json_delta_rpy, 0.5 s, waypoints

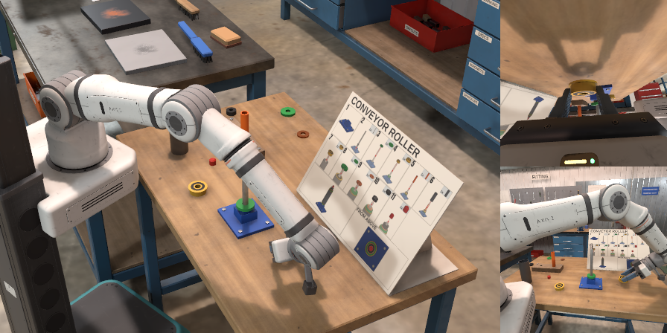R 201 -554 844, 38 66 -64, -87 50 1, 43. Camera -757 -1294 1943, 61 54 -59, 66 -75 0

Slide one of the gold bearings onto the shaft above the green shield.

{"arm": {"position": {"x": 27.3, "y": 85.6, "z": 161.2}, "rotation": {"roll": -0.1, "pitch": -0.1, "yaw": 7.9}, "grip": 0.31}}
